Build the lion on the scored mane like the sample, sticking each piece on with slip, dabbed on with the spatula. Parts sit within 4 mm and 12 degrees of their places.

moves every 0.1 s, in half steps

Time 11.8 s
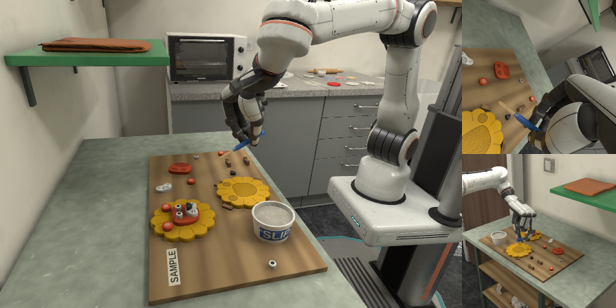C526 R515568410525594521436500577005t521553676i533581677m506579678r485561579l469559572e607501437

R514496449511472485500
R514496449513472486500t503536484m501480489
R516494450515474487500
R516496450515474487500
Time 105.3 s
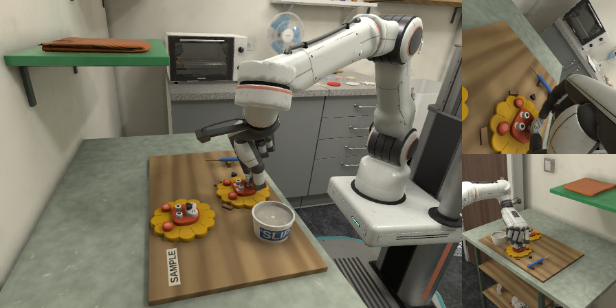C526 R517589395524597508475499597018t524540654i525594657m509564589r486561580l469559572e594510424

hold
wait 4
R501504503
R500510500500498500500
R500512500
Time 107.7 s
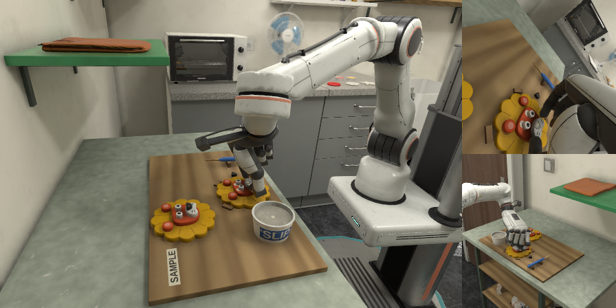C526 R517592395525597508474499597024t524535655i524598656m509563601r486558588l469556580e593510424

Rr500500503l500500502
Rr500500503l500500503
Rm500500501r500500503
hold
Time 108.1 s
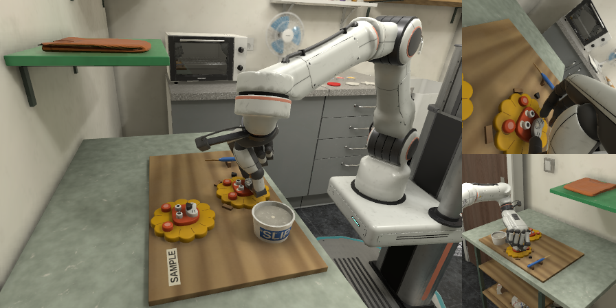C526 R517592395525597508474499597024t524535655i524598656m509562605r486558592l469556584e593510424

R501492503r500499502l501499501
R501484503
R501468503500496500500
R499456502500490500500t500503500i500497500
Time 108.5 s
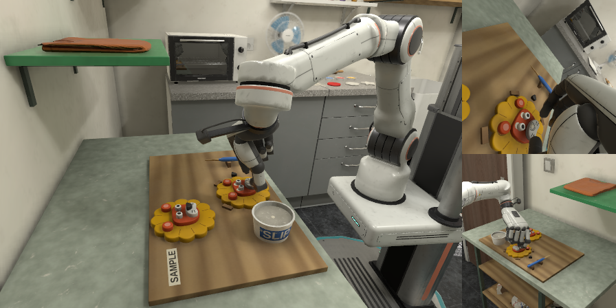C526 R517588395524597509472498596023t524535655i524598656m509562605r486557594l470555585e594510424

R496458500500480500500t501509500i501492500
R492470499500470500500t500501500i500499500
R492486499500466500500t500502499i500498499m500500498r500501498l500501498
R491494500499464502500t500501500i500496500m499500500r500501500l500501500
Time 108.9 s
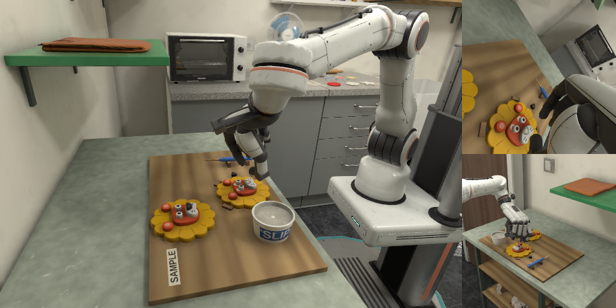C526 R514583395522596514451499587017t524540654i524594656m509562604r486557593l470556584e598507426

R491498500497462501500i501495500
R489498500497462501500t500503500i500495500m500500501r500500501l500500501
R490498498499464502500t500503500i500496500
R492498499499464502500t500503500i500497500
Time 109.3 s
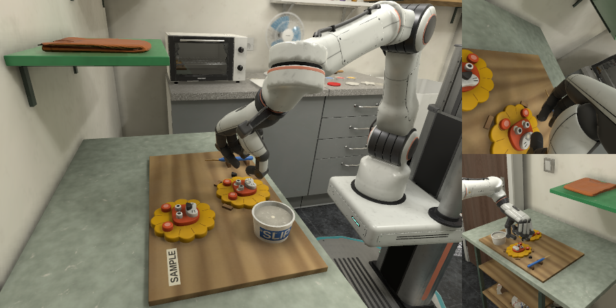C526 R512583394518597519428499570010t524543654i525589657m509561605r486558594l469556585e603504430

R493498501499464502500t500503500
R490498502499464502500t500500499i500498499
R491496500499462502500t501502499i501496498m500501497r500500497l501500497
R491496500497464501500t500499500i500499500m500501501r500499500l501500500
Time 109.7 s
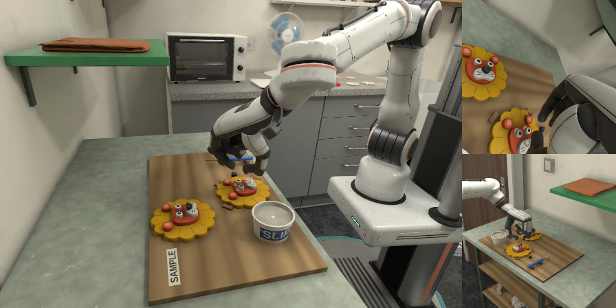C526 R509582394512596524411499546007t525545654i525586656m509562603r486557592l470556583e609501435

R493498501497464501500t500502500i500498500m500501500r500500499l501500500
R490498502497464501500t500501501i500501501m500500502r500500502l500500502
R492498503499466502500i500501500
R493498501499468502500
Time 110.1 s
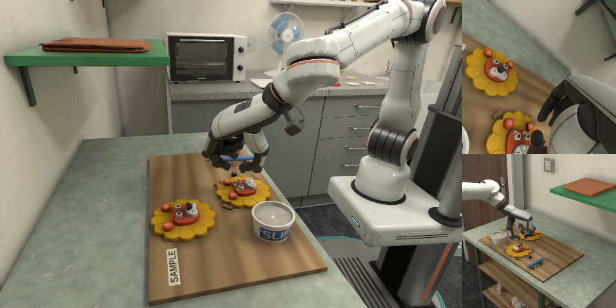C526 R506582394505596526402499521007t525546655i525587656m509562605r486557594l470556585e614499440

R495498502497474501500
R497496503497482501500
hold
hold
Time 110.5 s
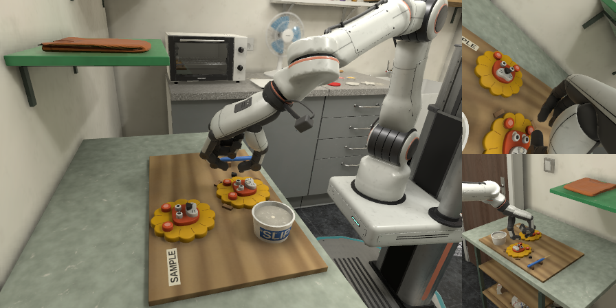C526 R505582394502597526400499510007t525546655i525587656m509562605r486557594l470556585e616498443

R501500503
hold
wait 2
B500496502
B500485506
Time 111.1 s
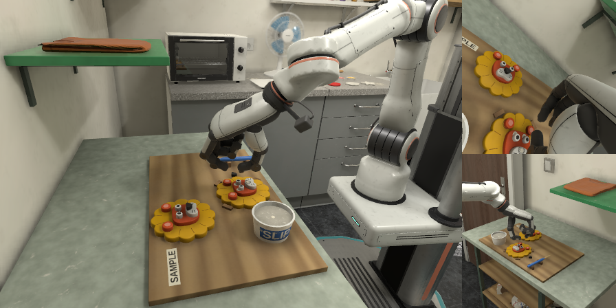C526 R505582394502597526400499510007t525546655i525587656m509562605r486557594l470556585e616498444

B500469512
B501456516
B501448520
B501446521
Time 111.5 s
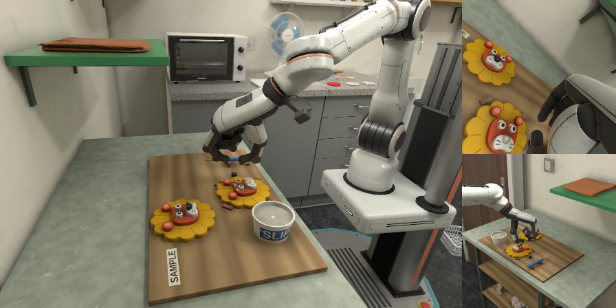C526 R506582406500597526400499505007t525546655i525587656m509562605r486557594l470556585e615498460

B501449520
B501458516
B500471512
B500487506
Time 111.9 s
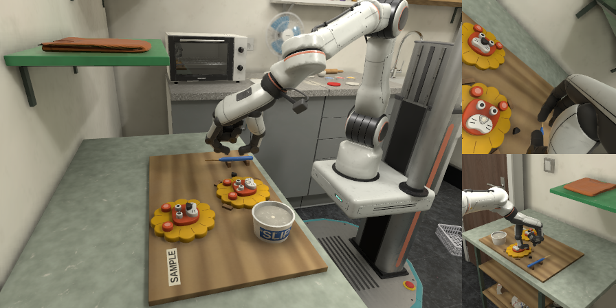C526 R506582418499597525400499500007t525546655i525587656m509562605r486557594l470556585e612498477

hold
hold
hold
hold
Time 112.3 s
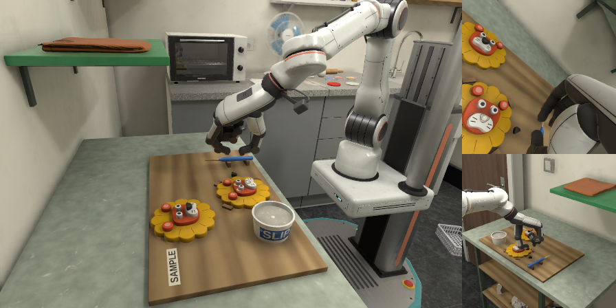C526 R506582417499597525400499500007t525546655i525587656m509562605r486557594l470556585e612498477

R502522505
R501544507
R499552508499500502500
R499542506
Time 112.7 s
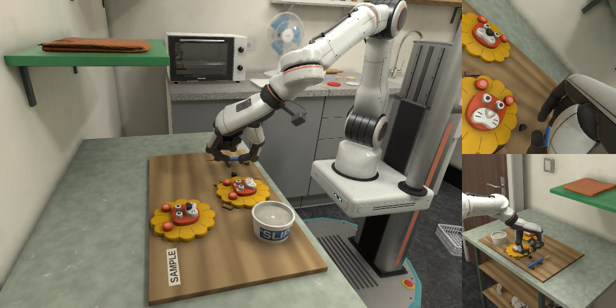C526 R506590418499597526400499500007t525546655i525587656m509562605r486557594l470556585e611498476

R501524503
R501506503
hold
hold
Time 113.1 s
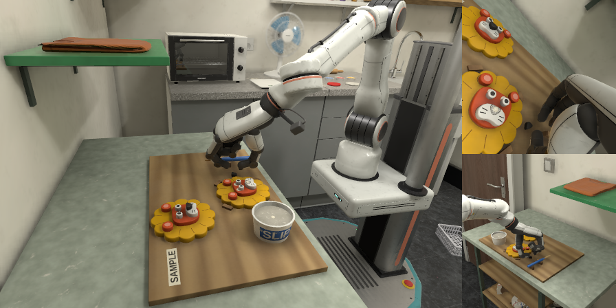C526 R506594419498597525400498500007t525546655i525587656m509562605r486557594l470556585e610498476

R502504495
R502512486500502500500
R501514483
R501512487
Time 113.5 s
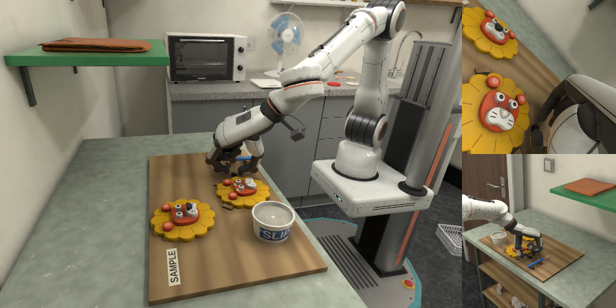C526 R506596415499597526400498501007t525546655i525587656m509562605r486557594l470556585e609499474

R502508495
R502506501500500500500
R501502503
hold
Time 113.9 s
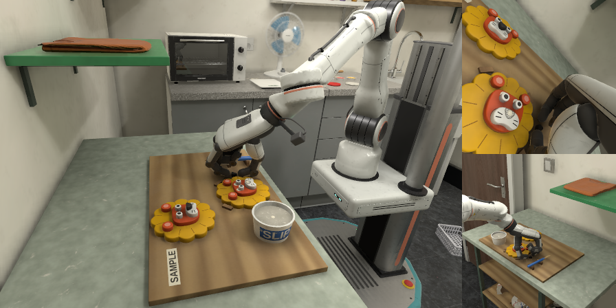C526 R506598415499597526400498501007t525546655i525587656m509562605r486557594l470556585e608499473

hold
Rt500505500i500495500
hold
hold
Rt500503500i501495500
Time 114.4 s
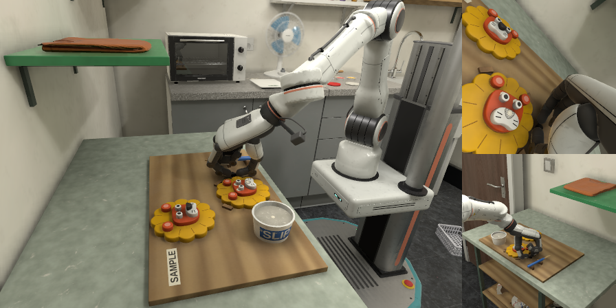C526 R506598415499597526400498501000t525551655i525583657m509562605r486557594l470556585e608499473

Ri501495500
Rt500503500i501495500
Rt500500499i500498499r500500499l500500499
Rt500503497i500497497m500500496r500500496l500500496
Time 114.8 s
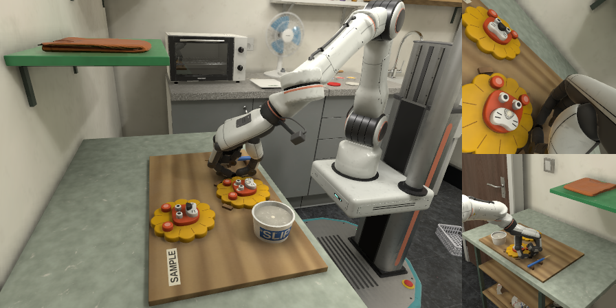C526 R506597415499597526400498501000t525551655i526581657m509562605r486557593l470556584e608499473

Ri500496497l501501496
Rt501505498i501495498m500500495r500500496l501501496
Rt500505498m500500495r500500496l501501496
Rr500500496
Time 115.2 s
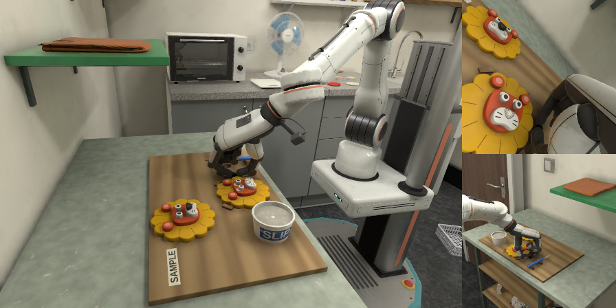C526 R506597415499597526400498501000t525551655i526581657m509562598r486557588l470557579e608499473

Rm500500496r500501496l500501497
Rm500500496r499501496l500501497
hold
R501496503m500500496r500501496l500501497
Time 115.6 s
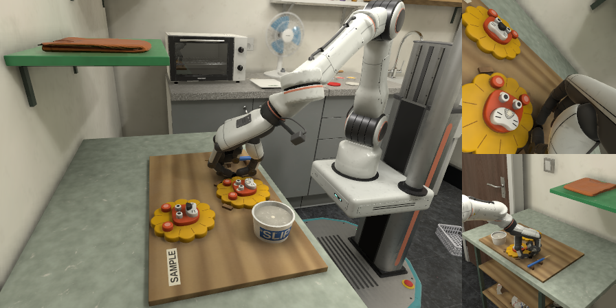C526 R506597415499597526400498501000t525551655i526581657m509562594r486558583l469558575e608499473

R501492503
R500480500500498500500m500501497l500501497
R502460501500494500500m500502498r499502498
R503452499500486500500
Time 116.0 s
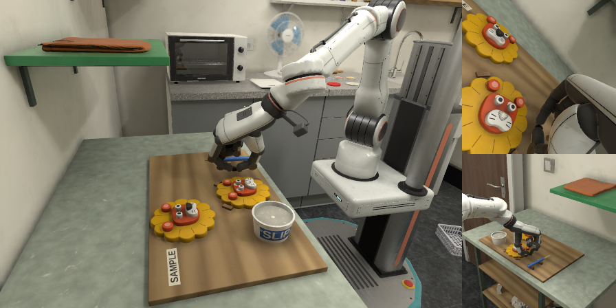C526 R506592415498597526400498497000t525551655i526581657m509564590r486560580l469559572e609499474

R504460495500476500500
R508474493500468500500
R508488493500464500500
R508496493498462499500
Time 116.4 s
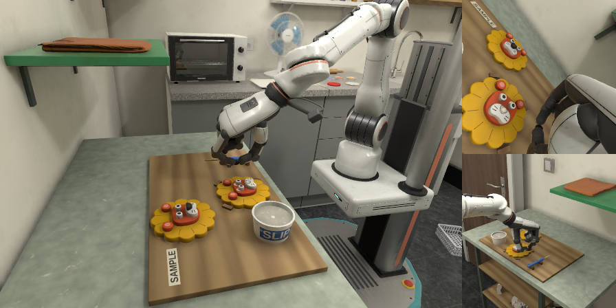C526 R507587412491596525404499472000t525551655i526581657m509564590r486560580l469560572e614497479

R508498493498462499500
R508498493498464499500
R508498493497462501500
R508498493497462501500
